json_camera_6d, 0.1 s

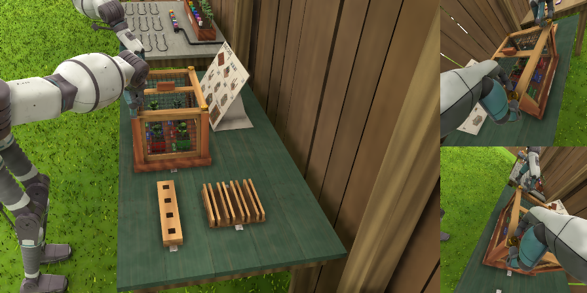R -296 -120 1339, -4 81 59, -4 -59 81, 17, tips 24 32 133, 26 84 135, 9 54 92. L -368 -324 1621, -4 82 58, -85 -33 40, 18, tips 24 -31 133, 25 -85 135, 9 -55 93. Base. Camera 939, 3 -82 -58
{"right": {"position": [-0.296, -0.120, 1.339], "rotation": [-0.999, -0.008, -0.052, -0.038, -0.589, 0.807], "gripper": 0.017, "thumb": [0.024, 0.032, 0.133], "index": [0.026, 0.084, 0.135], "middle": [0.009, 0.054, 0.092]}, "left": {"position": [-0.368, -0.324, 1.621], "rotation": [-0.519, 0.475, -0.711, -0.854, -0.329, 0.404], "gripper": 0.018, "thumb": [0.024, -0.031, 0.133], "index": [0.025, -0.085, 0.135], "middle": [0.009, -0.055, 0.093]}, "base": [0.000, 0.000, 0.000]}

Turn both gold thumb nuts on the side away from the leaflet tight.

{"right": {"position": [-0.297, -0.121, 1.341], "rotation": [-0.918, 0.198, -0.345, -0.395, -0.551, 0.735], "gripper": 0.017, "thumb": [0.024, 0.032, 0.133], "index": [0.026, 0.084, 0.135], "middle": [0.009, 0.054, 0.093]}, "left": {"position": [-0.369, -0.324, 1.621], "rotation": [-0.242, 0.555, -0.796, -0.970, -0.165, 0.180], "gripper": 0.018, "thumb": [0.024, -0.031, 0.133], "index": [0.025, -0.085, 0.135], "middle": [0.009, -0.055, 0.092]}, "base": [0.000, 0.000, 0.000]}
